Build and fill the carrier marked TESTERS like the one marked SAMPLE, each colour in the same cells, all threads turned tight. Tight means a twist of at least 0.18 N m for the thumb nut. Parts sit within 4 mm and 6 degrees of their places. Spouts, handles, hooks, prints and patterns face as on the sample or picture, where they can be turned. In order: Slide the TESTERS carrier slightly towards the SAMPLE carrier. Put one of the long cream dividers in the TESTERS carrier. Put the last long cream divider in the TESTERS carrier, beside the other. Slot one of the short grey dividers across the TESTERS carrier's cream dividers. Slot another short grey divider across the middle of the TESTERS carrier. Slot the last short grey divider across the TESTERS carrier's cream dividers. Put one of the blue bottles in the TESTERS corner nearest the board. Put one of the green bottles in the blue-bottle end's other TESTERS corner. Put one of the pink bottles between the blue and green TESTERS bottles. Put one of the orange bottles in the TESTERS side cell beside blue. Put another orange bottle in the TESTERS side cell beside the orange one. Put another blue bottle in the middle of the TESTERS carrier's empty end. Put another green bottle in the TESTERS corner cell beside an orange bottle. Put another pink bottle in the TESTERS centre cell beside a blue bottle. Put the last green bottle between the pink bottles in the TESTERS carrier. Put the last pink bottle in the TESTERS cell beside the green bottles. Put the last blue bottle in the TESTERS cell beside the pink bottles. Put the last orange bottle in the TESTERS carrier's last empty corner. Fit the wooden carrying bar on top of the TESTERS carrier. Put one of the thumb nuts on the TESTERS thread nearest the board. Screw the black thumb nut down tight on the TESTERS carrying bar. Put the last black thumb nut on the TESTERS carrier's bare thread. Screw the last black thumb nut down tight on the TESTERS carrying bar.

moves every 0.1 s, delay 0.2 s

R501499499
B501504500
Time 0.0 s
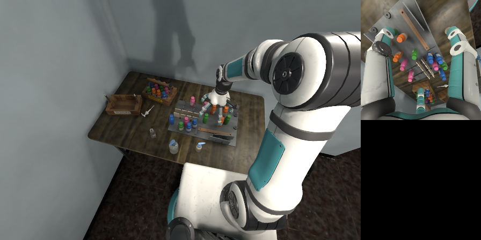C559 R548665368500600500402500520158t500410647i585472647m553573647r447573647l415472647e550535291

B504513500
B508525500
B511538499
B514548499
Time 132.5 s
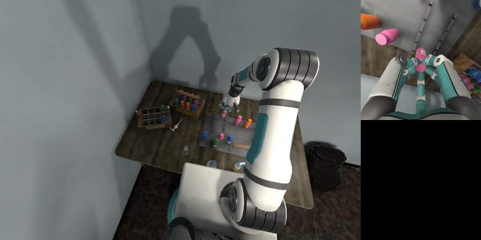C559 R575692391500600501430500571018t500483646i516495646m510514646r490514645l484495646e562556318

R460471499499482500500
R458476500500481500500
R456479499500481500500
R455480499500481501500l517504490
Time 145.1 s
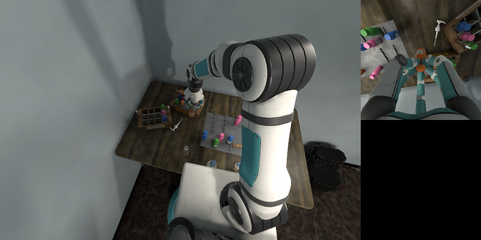C559 R512671378501600500495500600018t500483646i516495646m510513646r490513646l484495646e536543302

R446499501500513500500
R445500500500513501500
R445500501501513501500
R447501501501511501500
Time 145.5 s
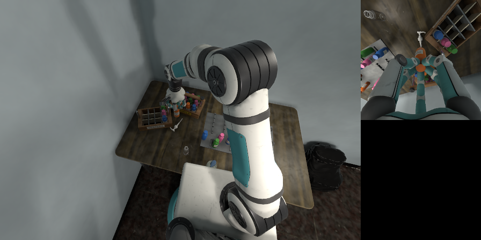C559 R488672378501600500514500599018t500483646i516495646m510513646r490513646l484495646e525549305

R448503501500509501500
R457508500500507501500i484505490m489486490r509485490
R471514500
R485514500
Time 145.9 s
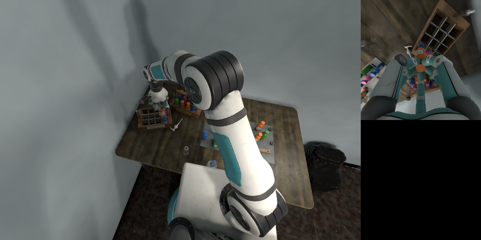C559 R467674379501600500528500596018t500483646i516495646m510514646r490513646l484495646e515556308

R495507499
hold
hold
hold
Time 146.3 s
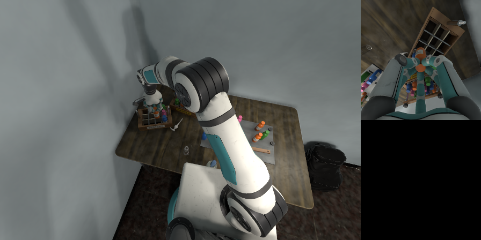C559 R462678379500600500529500596018t500483646i516495645m509514646r490513646l484494646e512560309

R501499499500501500500
R501500499
R501510500500500500500
R501521500500499500500
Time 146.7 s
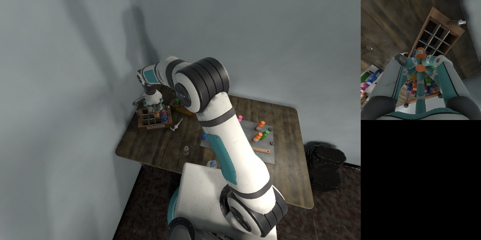C559 R462678379500600500529500596018t500483646i516495645m509514646r490513646l484494646e512560309

R501533500
R501538500
R501538499
R501533499
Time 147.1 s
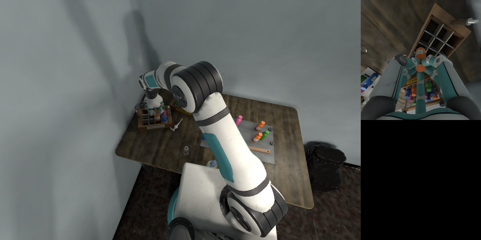C559 R463689380501600500529500596018t500483646i516495645m509514646r490513646l484494646e510564312

R501525498
R501517498
R501508499m490486490r510486490l516506490
hold
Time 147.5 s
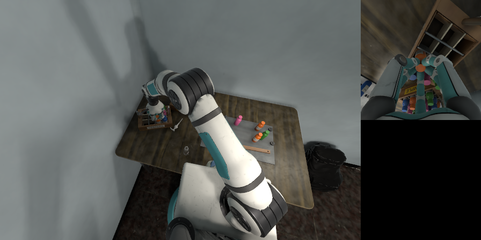C559 R463703380500600500529500596018t500483646i516495645m509514646r490513646l484494646e507573316

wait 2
Rt500506497i492502496m495493496r505493496l508503496
Rt500499500i499500500m500499500r500499500l501500500
Ri501500500m500501500r500501500l499500500
Rm500501500r500501500
Rt500500499i501500499m500501499r500501499l499500499
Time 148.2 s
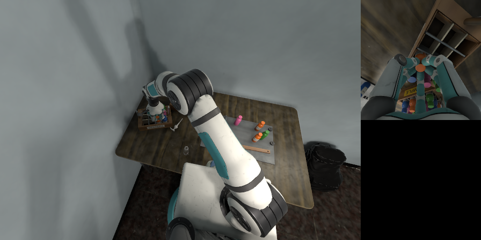C559 R463704380500600500529500596021t500481646i517494646m510514647r489514647l482494646e507574317

Rt500499500m501501500r499501500
Rt500497500i502499500m502502500r498502500l498499500
Ri502499500
R501491498t500499500m501501500r499501500
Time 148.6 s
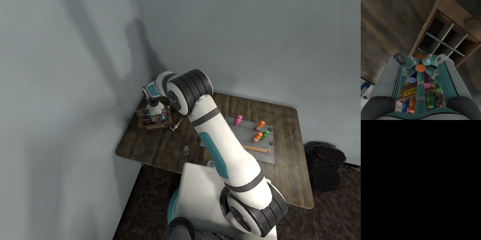C559 R463704380500600500529500596024t500480646i518494645m511516646r488516646l481494646e507574317

R501478498m501501500r499501500
R510468498500498500500t500500501i501500501m501501500r500501500l499500500
R527467497500495500500i501500501
R541475497500490500500t500499500i501500501m501501500r500501500
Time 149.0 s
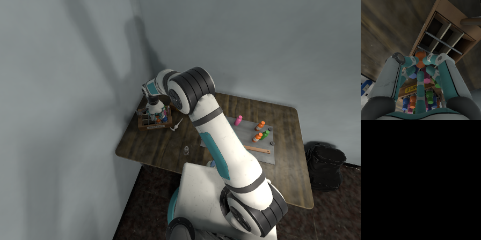C559 R464697380500600500528500596027t500479646i520493646m512517646r487517646l480493646e509569315

R548487497500486500500t500499500i501500500l499500501
R549496496500483500500i501500500
R548498496500481500500
R546498496500481499500
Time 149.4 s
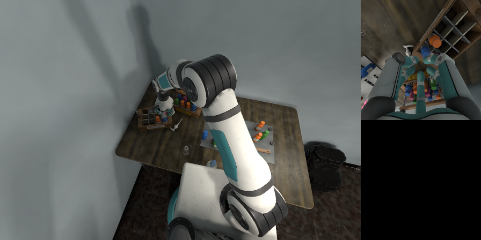C559 R480690379500600500512500599029t500478646i521493646m513518646r487518646l479493646e517560313

R546499496500481499500
R546499496500481500500
R546499496500481500500
R546498496500481499500
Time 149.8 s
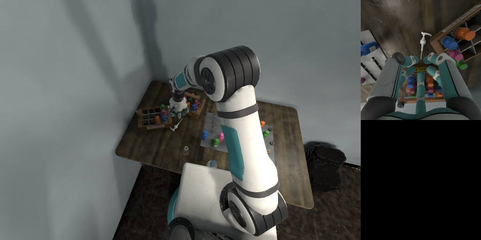C559 R502690377500600500480500598029t500478647i522493646m513518646r487518646l478493647e529553312

R546499496500481499500
R546499497500481500500
R546499496500481500500
R546498496500481499500
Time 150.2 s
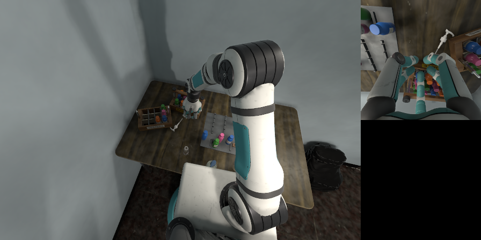C559 R522690376500600500454500589029t500478647i522493646m513518646r487518646l478493647e538550311

R546498496500481499500
R546499496500481500500
R546499496500481500500
R546499496500481499500
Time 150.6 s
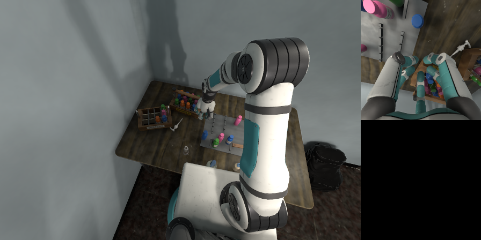C559 R539690375500600500433500575029t500478647i522493646m513518646r487518646l478493647e545548310

R546499496500481499500
R546499497500481500500
R546499497500481500500
R546499496501481499500
